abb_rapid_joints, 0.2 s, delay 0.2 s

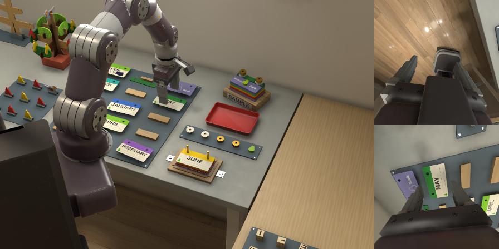R joints 46 36 34 76 0 34 -89, 365 -504 48, 1 -1 -100, -68 73 -1, 68. L joints 7 34 12 104 0 30 -7, 451 236 100, 0 0 -100, 0 -100 0, 94. Torso joints 727. Base. Camera -987 -96 1235, 69 -24 -69, -35 -94 -3
T_ROB_R: MoveAbsJ [46.1,35.6,34.1,76.0,0.0,33.7,-88.9], vmax, fine, tool0;
T_ROB_R: g_MoveTo 68.2;
T_ROB_L: MoveAbsJ [7.0,34.3,11.5,104.3,-0.1,29.9,-6.9], vmax, fine, tool0;
T_ROB_L: g_MoveTo 94.0;
Set_torso [726.5];
Set_base [0.0,0.0,0.0];

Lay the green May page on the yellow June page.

T_ROB_R: MoveAbsJ [46.0,38.5,34.7,74.5,0.0,31.6,-88.9], vmax, fine, tool0;
Set_base [0.0,0.1,0.0];
